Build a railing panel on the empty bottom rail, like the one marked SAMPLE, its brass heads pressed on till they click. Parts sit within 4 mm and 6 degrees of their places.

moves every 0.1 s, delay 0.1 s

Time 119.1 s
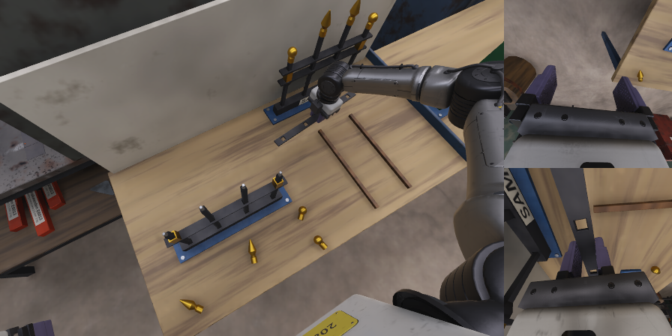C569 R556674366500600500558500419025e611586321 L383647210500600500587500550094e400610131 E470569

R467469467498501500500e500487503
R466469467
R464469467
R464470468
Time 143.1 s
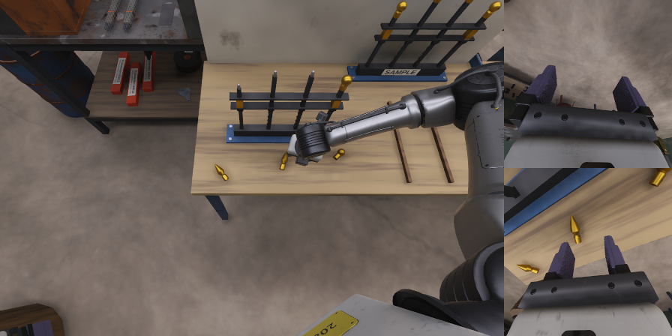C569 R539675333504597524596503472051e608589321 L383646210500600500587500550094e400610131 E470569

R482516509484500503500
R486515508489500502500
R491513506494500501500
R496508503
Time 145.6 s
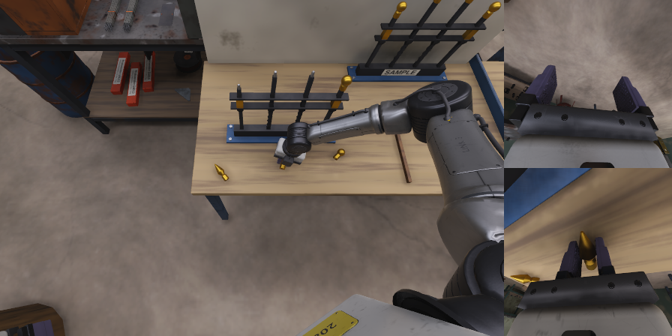C569 R531698337488599503595512472026e598600322 L383646210500600500587500550094e400611131 E470569

R500477500
R500484500
R500492500
hold
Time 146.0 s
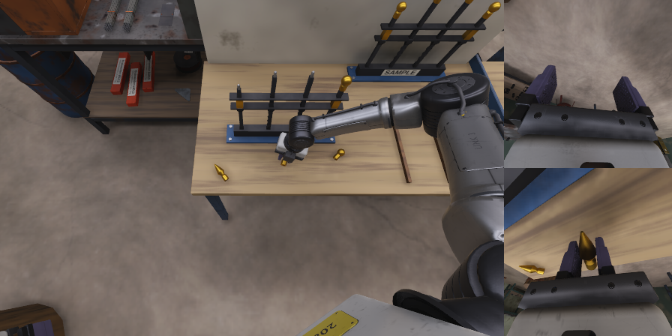C569 R531691337488599503595512472026e601597322 L383647210500600500587500550094e400611131 E470569

hold
hold
R498493498501501499500
R497484496
R494470494505501497500
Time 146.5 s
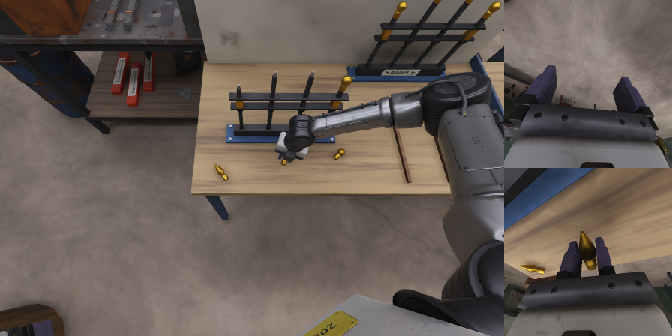C569 R530689337489599504595512472026e601596322 L383647210500600500587500550094e400611131 E470569

R493459493509501495500
R494451494513500494500e503480505
R498449498516498493500e503478505
R502449503517497493500e504479504
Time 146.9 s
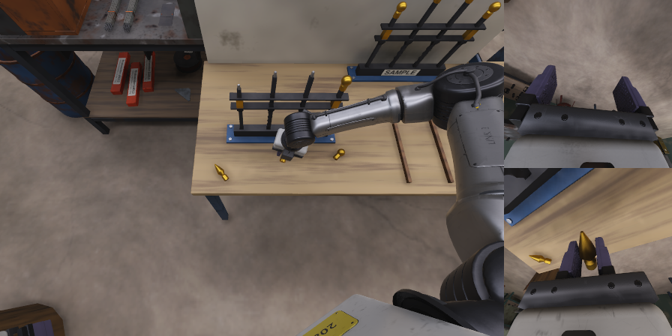C569 R528671334496598518596509473026e603588324 L383646210500600500587500550094e400610131 E470569

R504451506518497494500e504483502
R506454509518497494500e506484501
R506456511518496494500e505484501
R507458513518496494500e503484501
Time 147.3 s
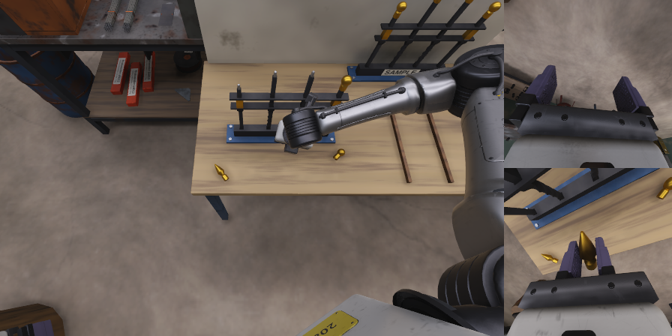C569 R530651337503590543598507480026e605581325 L383647210500600500587500550094e400610131 E470569

R508459514519496495500
R509460515519497495500
R509461516518497495500
R508463517518497496500
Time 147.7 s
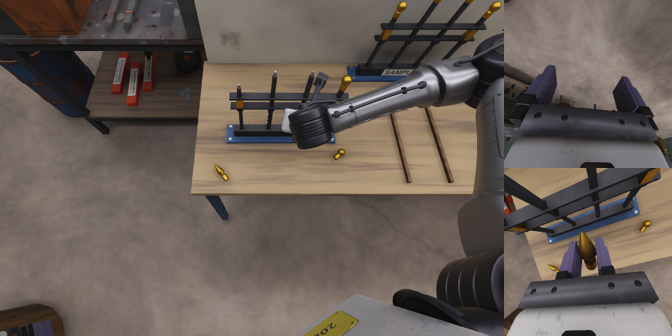C569 R533636342506577563599504486026e607576324 L383646210500600500587500550094e400610131 E470569

R509464519519496496500
R509466519519496496500
R509468520519496497500
R509470521519496497500
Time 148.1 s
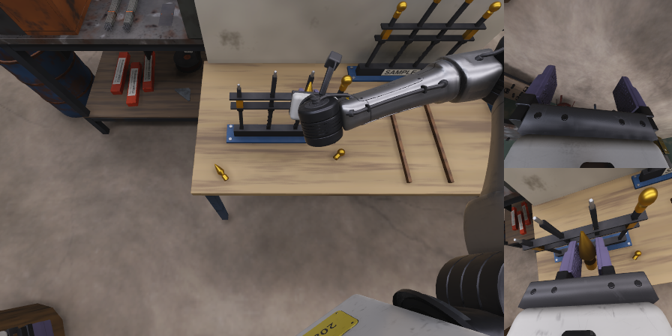C569 R537619351506555583600501493026e613571322 L383646210500600500587500550094e400610131 E470569

R509472522519497497500e512493494
R508474523519497498500e510495494
R507477524519497499500e510497494
R508484526519497500500e507499495
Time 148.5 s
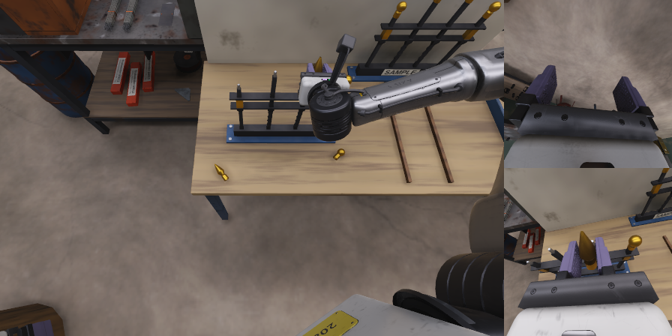C569 R540608360503530595600499498026e618569319 L383646210500600500587500550094e400610131 E470569

R507492527518498501500e505502497
R505502521512499501500
R502510512
R500510504
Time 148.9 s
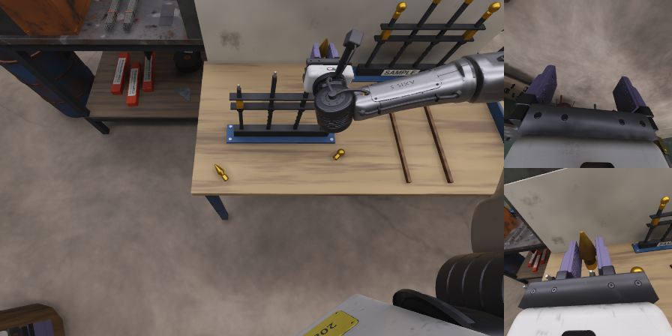C569 R543606370500509600600500500026e618571319 L383647210500600500587500550094e400611131 E470569

hold
hold
hold
R498502499
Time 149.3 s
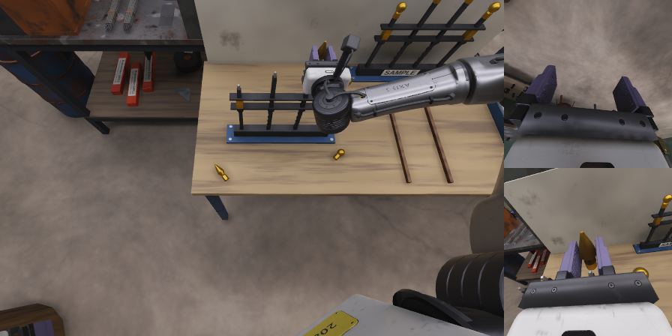C569 R543608370500510600600500500026e618572319 L383647210500600500587500550094e400611131 E470569

R496505497
R496506497
R497506498
R499506499
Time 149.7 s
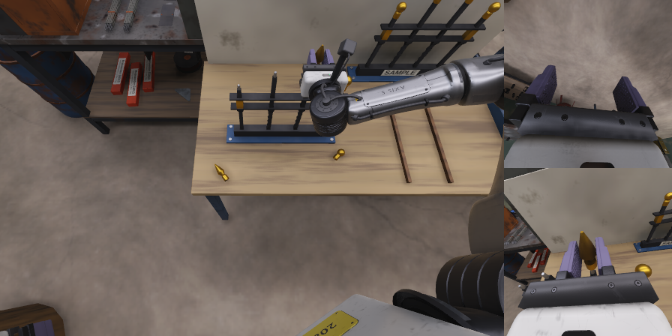C569 R541610369500510600600500500026e616573320 L383647210500600500587500550094e400611131 E470569

R500507500
R500508500
R500509500
R500510500
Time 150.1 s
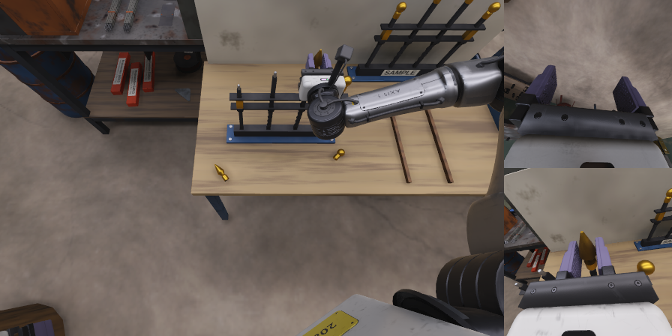C569 R541613369500509600600500500026e615574320 L383647210500600500587500550094e400611131 E470569

R500512499
R500516497
R500517495
R500520495
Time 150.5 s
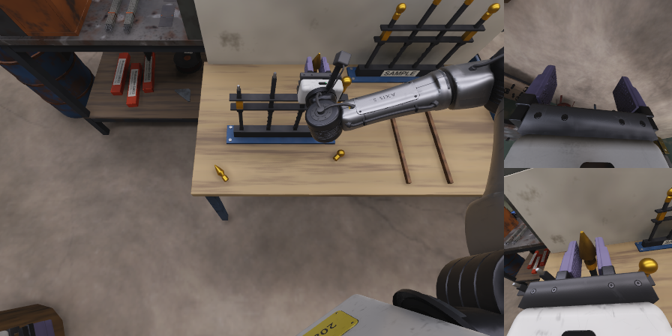C569 R541615369500507600600501500026e614576320 L383647211500600500587500550094e400611131 E470569

R501522494
R501519495
hold
hold
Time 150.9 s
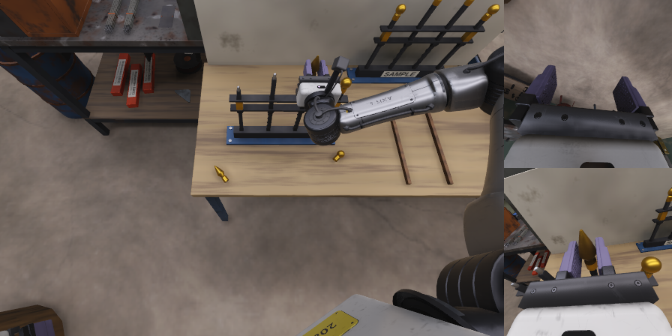C568 R541616369500505600600502500026e613577321 L383647211500600500587500550094e400611130 E470569

hold
R502512495
R502507496
R502502498
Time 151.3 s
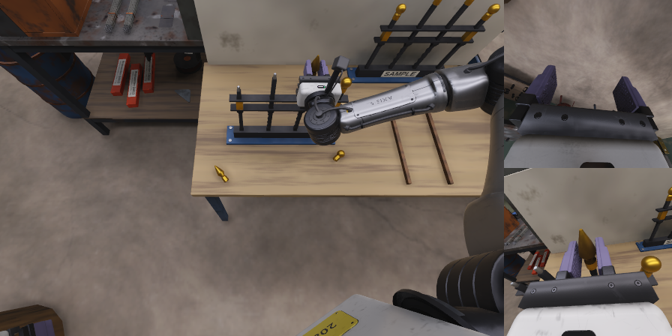C569 R541616369500507600600501500026e614577321 L383647211500600500587500550094e400611131 E470569

R501497500
R501496501
hold
hold
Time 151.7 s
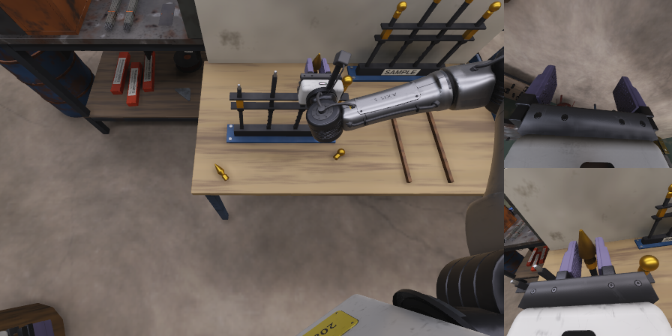C569 R542616369500510599600500500026e615576320 L383647210500600500587500550094e400611131 E470569

hold
R500497501
R500499501501500500524e497497502
R500500501
hold
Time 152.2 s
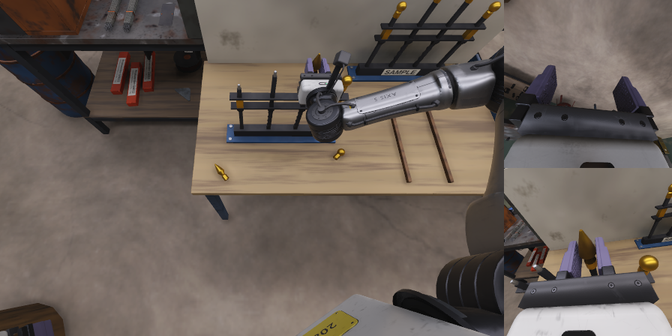C569 R541616369500510600600501500026e614575321 L383646210500600500587500550094e400610131 E470569

hold
hold
hold
hold
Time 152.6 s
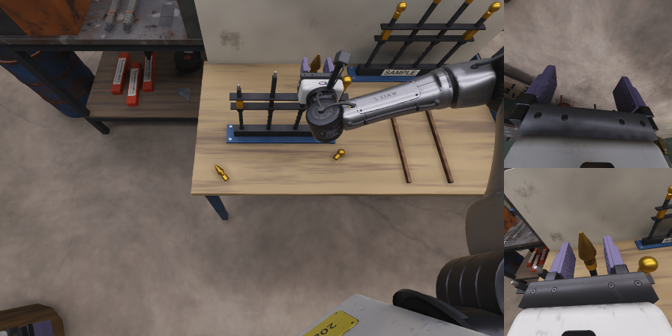C569 R541616369500509600600500500050e614575321 L383646210500600500587500550094e400610131 E470569

hold
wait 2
R500500499
R500498493
R500495485
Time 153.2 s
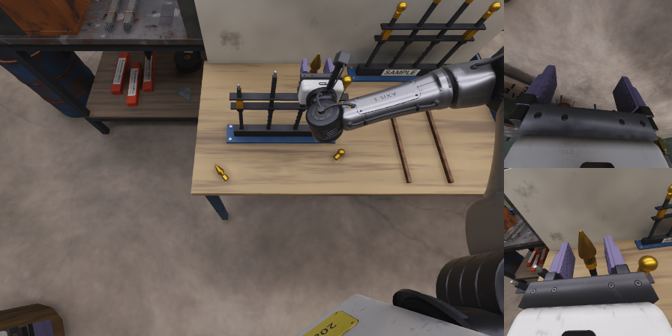C569 R541616368500510600600500500050e615575321 L383646210500600500587500550094e400611131 E470569

R499491472499500500500
R497490464497499499500
R491498469492497497500
R484510480486494495500
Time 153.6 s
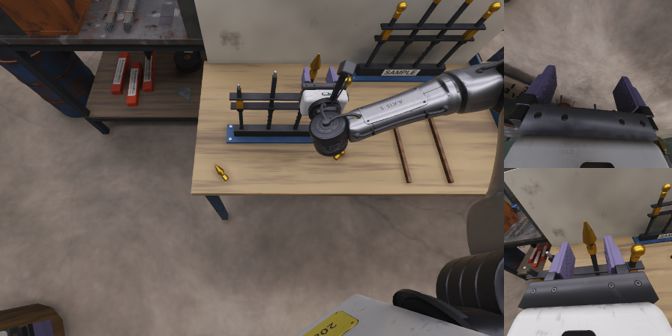C569 R540613355498515599600499502050e615575320 L383647210500600500587500550094e400610131 E470569

R477519487483493494500
R473525489482493494500
R469529490482493494500e473502513
R466531490483494494500e468503515
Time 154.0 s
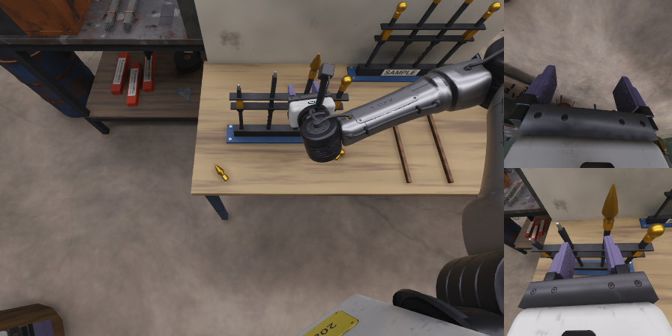C569 R529623350491539591599492513050e608575324 L383647210500600500587500550094e400610131 E470569

R463533489483494494500e463506515
R460535487483494494500e460509514
R459535487482494495500e459508512
R458535486482494495500
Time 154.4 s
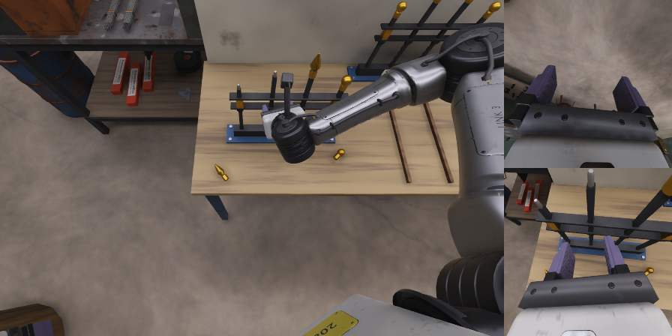C569 R515635346489559580597488523050e596577329 L383646210500600500587500550094e400611131 E470569

R459535486482494495500
R460536485483493494500
R461535485483493494500
R463533485483494495500
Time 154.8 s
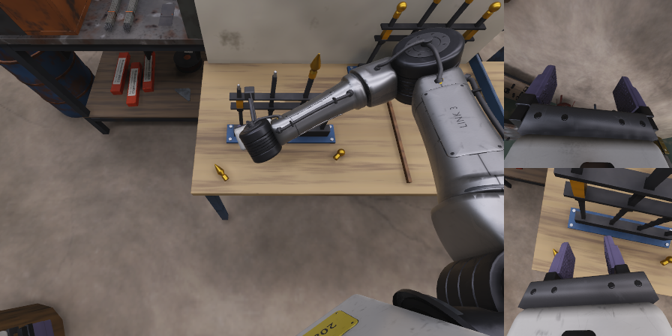C569 R496652339488580559592487536050e574584332 L383646210500600500587500550094e400610131 E470569

R466532485483494495500
R469532485483493495500
R472532485482493495500
R474530486482493494500
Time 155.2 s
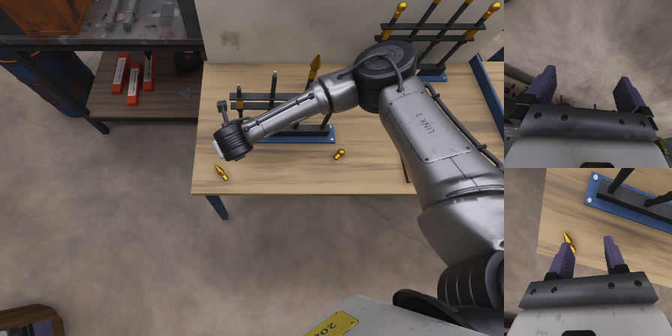C569 R482665333490593536588491547050e560590331 L383646210500600500587500550094e400610131 E470569

R478529487482492494500
R482527488483492494500
R488525489484492494500
R491522490485493495500
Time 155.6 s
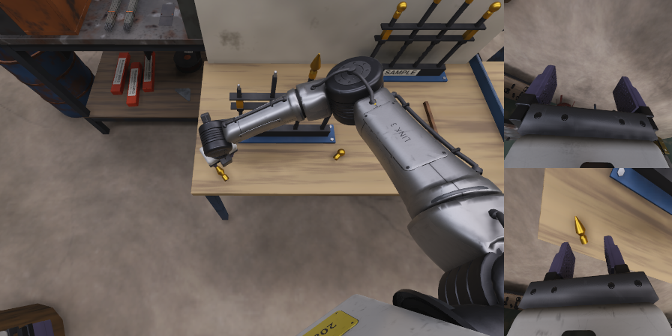C569 R475677328497599511581496558050e550596328 L383646210500600500587500550094e400610131 E470569

R494520493489495497500
R496517495494496498500
R499511497
hold
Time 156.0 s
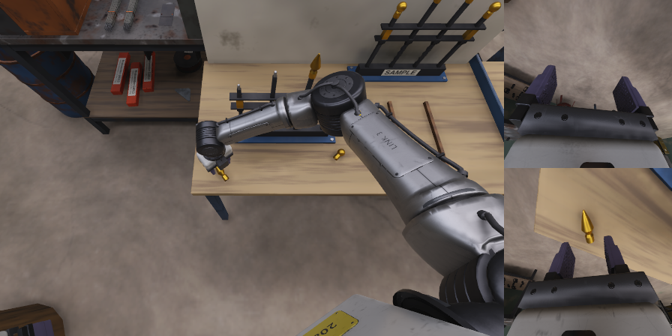C569 R473684326500600500578500563050e546600325 L383646210500600500587500550094e400610131 E470569

hold
hold
hold
R500506500
R500514501
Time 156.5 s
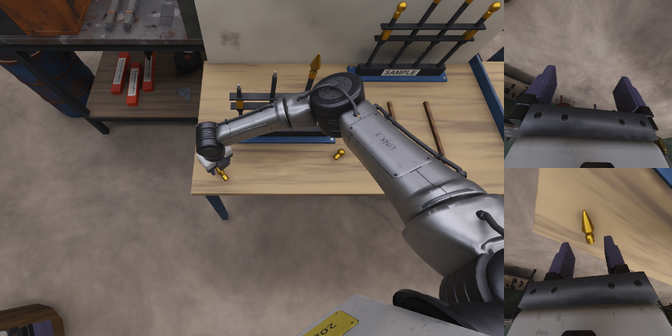C569 R473684326500600500578500563050e545601325 L383646210500600500587500550094e400610131 E470569

R500526500499500500500
R500533500e490516490
R500531499
R500524500500500500460
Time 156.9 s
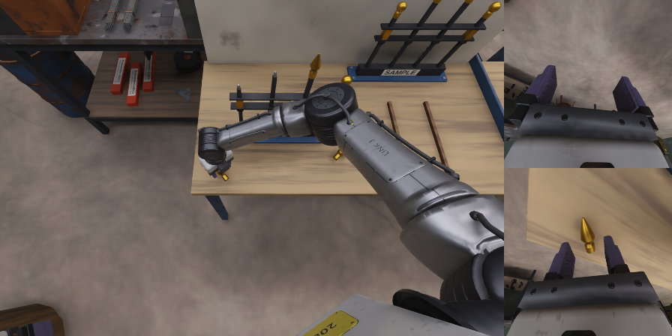C569 R473695326500600499578500563050e542607321 L383646210500600500587500550094e400610131 E470569

R500518500500500500460
R500514500500500500460
R500508500500500500460
R500503500500500500464
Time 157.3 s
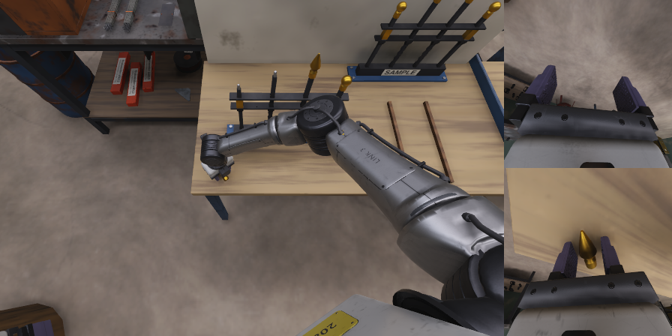C569 R473702326500600499578500563032e540611318 L383646210500600500587500550094e400610131 E470569

hold
hold
hold
R500499500
R500494500
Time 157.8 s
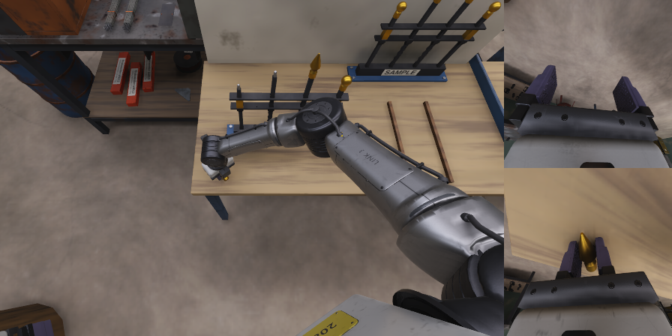C569 R473703326500600499578500563026e540611318 L383646210500600500587500550094e400610131 E470569

R500488501
R499480501
R500475501
R500478500
